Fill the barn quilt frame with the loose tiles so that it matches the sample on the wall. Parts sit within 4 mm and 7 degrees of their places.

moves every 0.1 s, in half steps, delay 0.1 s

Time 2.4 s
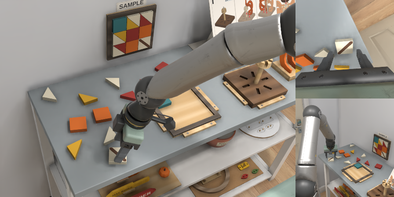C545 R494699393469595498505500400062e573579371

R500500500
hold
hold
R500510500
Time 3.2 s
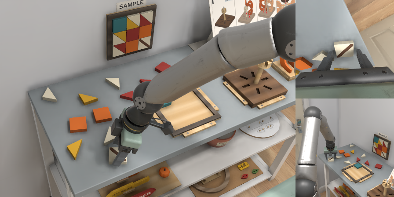C545 R493703392469595498504500400062e570582371

hold
hold
R500500500500500500482
hold
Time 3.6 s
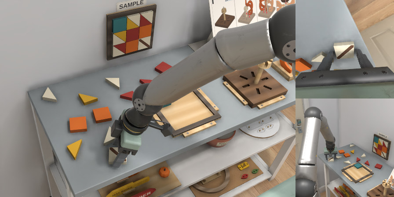C545 R493704393468595498504500400062e569582372

hold
hold
hold
R500490500500500500494
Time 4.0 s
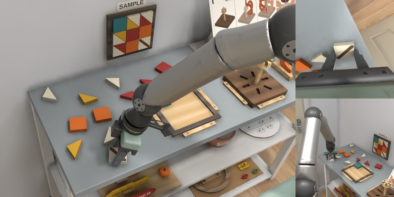C545 R493704393469595498504500400049e569583372

R500474500
R504462502
R509456505500498500500
R524464516500494500500
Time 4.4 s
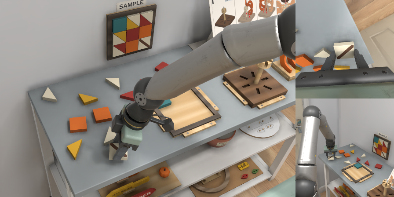C545 R494697393468595498505500400049e574579370

R543480529500490500500
R561494542500488500500
R574498550500486498500
R580500554500484498500
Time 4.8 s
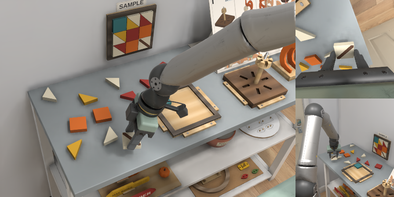C545 R506694402469595496514500401049e582574377

R580500554500484500500
R580500554500484500500
R580500554500484500500
R578500554500484500500
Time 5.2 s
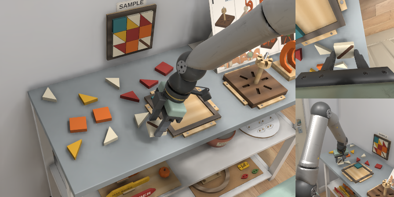C545 R524694414469595492526501403049e592571385

R578500554500484498500
R580500554500484498500
R580502554500484500500
R578504554500484500500
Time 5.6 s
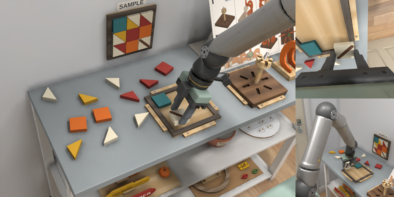C545 R541694426471595489538501407049e601570391

R576508552500484498500
R569510545500486498500
R556512538500488500500
R537510526500492500500
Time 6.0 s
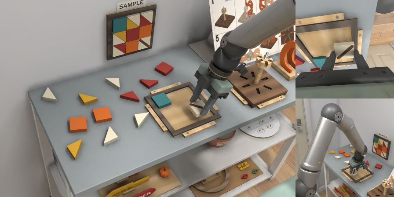C545 R555696435472595486547500412049e605570396

R518508514
R506504503
hold
hold
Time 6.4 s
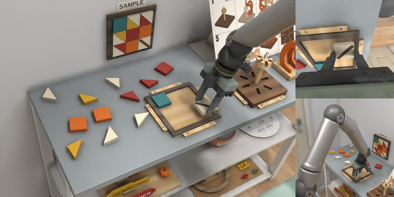C545 R559697438473595485549500413049e607571399

R500500500
R500502502
R500508502500500498500
R500510500500500496500
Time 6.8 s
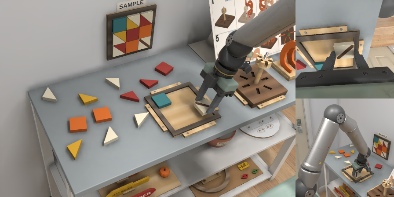C545 R559698438473595485549500413049e606572400

R500512498
R500512500
R500510500
R500510500
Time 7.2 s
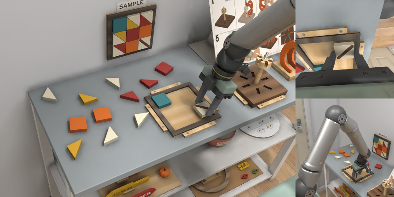C545 R559700438474595485549499413049e605573401

R502510500
R504510500
R504506498
R502504498
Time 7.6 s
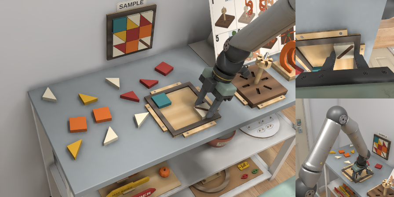C545 R559703438474595485549499413049e605573402

hold
R500500500500500500510
R500500500500500500506
hold
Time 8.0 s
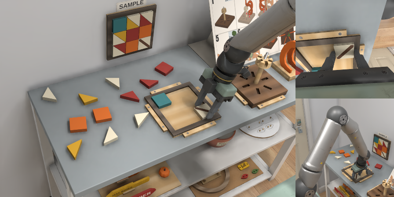C545 R559703437474595485549499413056e605574402

hold
hold
hold
R500484502
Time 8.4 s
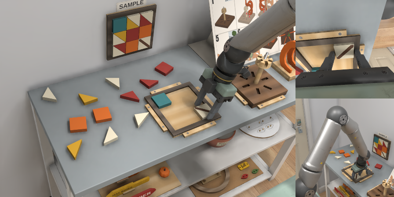C545 R559703437474595485549499413055e605574402

R500468500
R494458499502496500500
R484458500506492501508
R461472496517484504500
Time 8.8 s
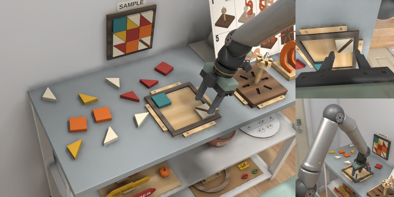C545 R558696438474596486551501414055e606571398

R439486495525474505500
R419496493531464505500
R409500494535458504500
R405500492534458502500
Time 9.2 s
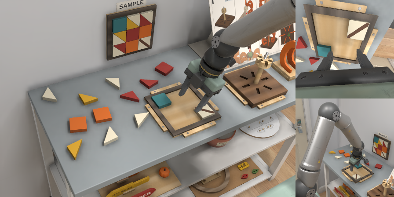C545 R544693436473596499568518429063e604570393

R405500492534458498500
R405500492532456497500
R403498492531456493500
R405498494529458489500
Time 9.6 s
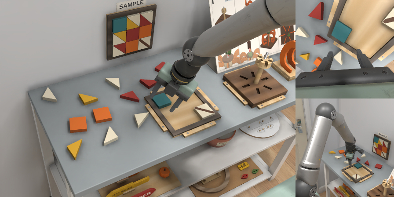C545 R523693434472595513587531462063e593572389

R404500490527458485500
R405502492526458483500
R405504492524458479500
R407510494521458476500
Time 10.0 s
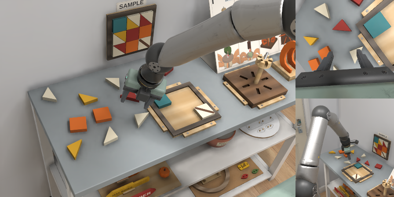C545 R502693432477594524597524498063e577579383

R411516496519460476500
R423520492516466478500
R441520494512476481500
R466516498507486489500
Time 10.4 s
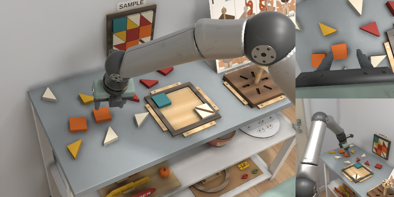C545 R482697431488594532596503529063e559594380

R484512498504492496500
hold
R498502500
hold
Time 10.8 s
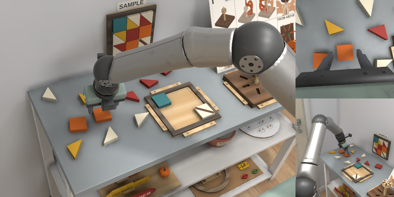C545 R480699430488594533595500532063e558597379

hold
R498514504
R497526506
R497528506500500498500
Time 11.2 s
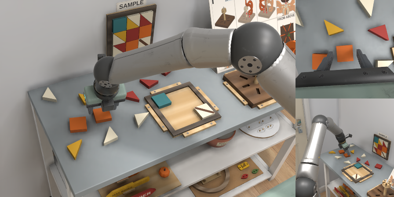C545 R480702431488594533595500532063e556599380

R498518502
R500510500
hold
hold
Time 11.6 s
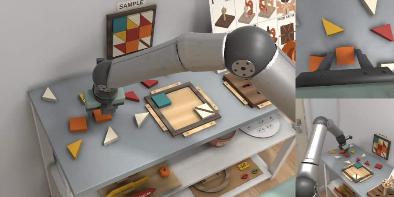C545 R479704432489594533595500532063e555600380

R500500500500500500482
hold
hold
hold
